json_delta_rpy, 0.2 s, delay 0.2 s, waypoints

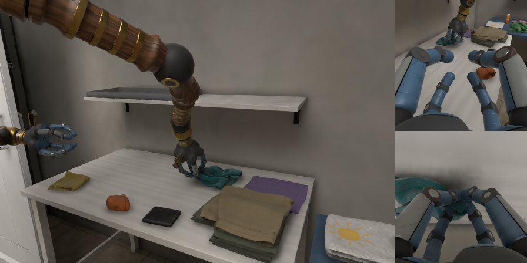R 834 -276 51, 36 1 -93, 64 73 26, 8, tips 0 -12 178, 12 1 179, 0 16 178, -21 0 179. L 541 154 240, 47 -88 -12, -59 -41 70, 44, tips 0 32 179, 32 0 179, 0 -32 179, -31 0 179. Base. Camera -153 -836 545, 85 46 -25, 47 -88 -3

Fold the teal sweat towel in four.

{"right": {"position": {"x": -19.0, "y": 20.2, "z": 40.9}, "rotation": {"roll": 1.2, "pitch": -6.7, "yaw": 7.5}, "grip": 0.00, "thumb": {"thumb_x": 0.0, "thumb_y": 14.1, "thumb_z": -8.4}, "index": {"index_x": -22.3, "index_y": -0.2, "index_z": -14.4}, "middle": {"middle_x": -0.1, "middle_y": -20.7, "middle_z": -12.8}, "ring": {"ring_x": 23.6, "ring_y": -0.7, "ring_z": -13.7}}, "left": {"position": {"x": 0.4, "y": 0.0, "z": -0.2}, "thumb": {"thumb_x": 0.0, "thumb_y": 0.4, "thumb_z": 0.1}, "index": {"index_x": 0.5, "index_y": 0.0, "index_z": 0.4}, "middle": {"middle_x": 0.0, "middle_y": 0.4, "middle_z": 0.2}, "ring": {"ring_x": -0.4, "ring_y": 0.0, "ring_z": 0.1}}, "base": {"forward": -0.2, "left": 0.2, "turn_left": 0.0}}
